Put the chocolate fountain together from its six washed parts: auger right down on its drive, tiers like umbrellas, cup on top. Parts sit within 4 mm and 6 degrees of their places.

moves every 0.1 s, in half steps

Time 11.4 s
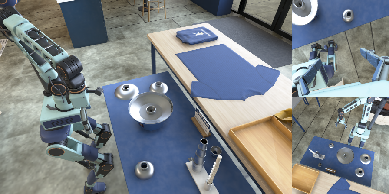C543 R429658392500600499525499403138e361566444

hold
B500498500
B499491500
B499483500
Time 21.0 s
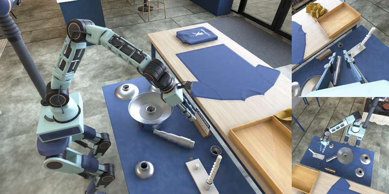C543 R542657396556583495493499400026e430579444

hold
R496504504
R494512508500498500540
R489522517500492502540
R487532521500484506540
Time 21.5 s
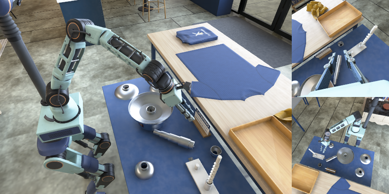C543 R541660398556583497496499400033e429578444

R485534523500474510540
R485532521501468512540
R487528519499466512500
R489526517497464512500
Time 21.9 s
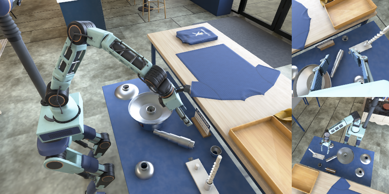C543 R538667402548587508518499402085e432580440

R491522514497464512500
R491520512497464512500
R493518512497466512500
R493518512495464512500
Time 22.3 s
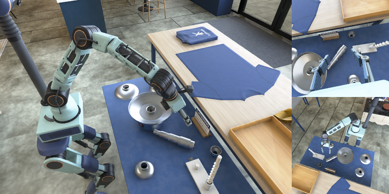C543 R536671405536592517544499410084e437583437

R492520510494464510500
R492520508494464510500e526524497
R494520510492464510500
R495520512492466508500
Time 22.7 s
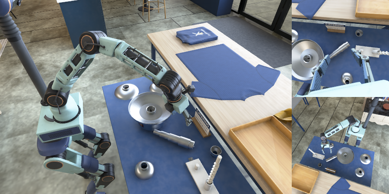C543 R534676407523595520567499426084e443589435

R494520510490466508500
R494518508490464508500
R496520510490464506500
R494520510490464506500
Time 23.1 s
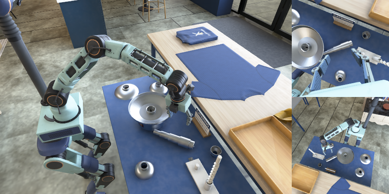C543 R533680410512598518585499447084e447593435

R494520510488466507500
R498522510488466505500
R498520508488464505500
R498520506488464505500
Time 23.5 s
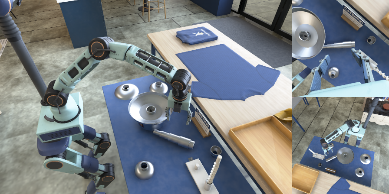C543 R532685412504599511596499472084e450596436

R498520508488466503500
R498522508488466501500
R498522508488464501500e503506522
R500522508488464501500
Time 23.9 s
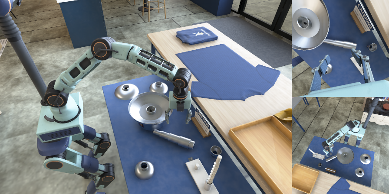C543 R532689413501600503600499499084e451597440

R502520508488466499500
R500520506488466499500
R500520506488464499500
R502520508488464497500
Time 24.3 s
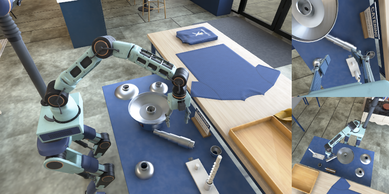C543 R532694415502600494597500526084e451597444

R502522506488464495500
R502522504488464495500
R504520504488464495500
R504520504490464494500
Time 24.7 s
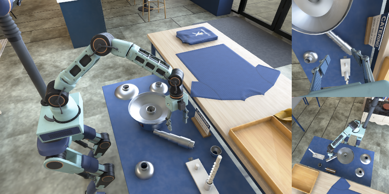C543 R533699416509599486586500552084e448595446

R504522504490466492500
R504524502490466492500e490490510
R504526504492464492500e492492506
R506530502492464490500
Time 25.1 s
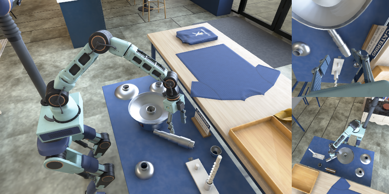C543 R534704417518597482569500573084e447593448

R508532500494468490500
R510534498494472492500
R510538496496478494500e509504472
R510538498498484494500e510506465
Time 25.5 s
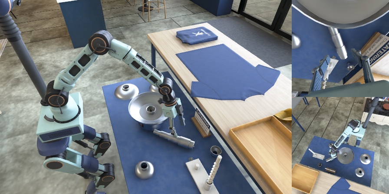C543 R536712417528595483551501586084e447594444

R508526496500490496500e509506476
R504516500e507506486
Re504502494
hold
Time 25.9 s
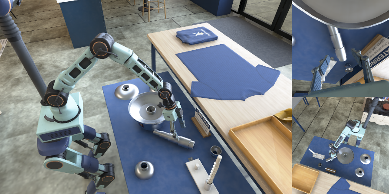C543 R537716416530594484547500588084e449595441

R500500498
hold
hold
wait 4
R500502498
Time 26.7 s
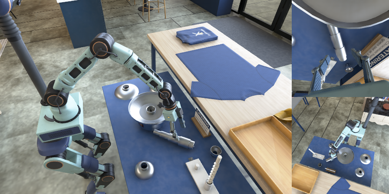C543 R537716416530594484547500588084e449595441

hold
R500500500
hold
R500500500
R502504500
R502512498
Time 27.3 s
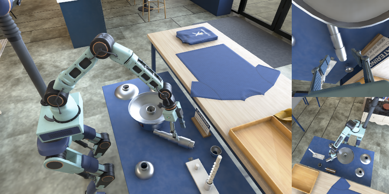C543 R537716416530594484547500588084e449595440

R504526496
R508538494
R512544493e521528483
R512546493e521530481
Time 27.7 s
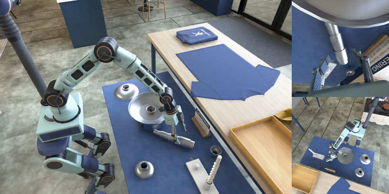C543 R539724415530594484547500588084e453600438

R512538493
R510530498
R508524496
R506522496
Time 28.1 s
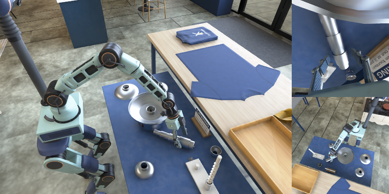C543 R541731413530594484547500588084e457605437

R504516498
R504506498
R502502500
hold
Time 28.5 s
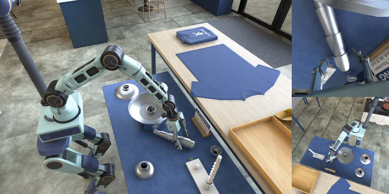C543 R542733413530594484547500588084e458607436

R498500500500498500460
R498500500500500500460
R500500500500500498460
R502500500500500500468
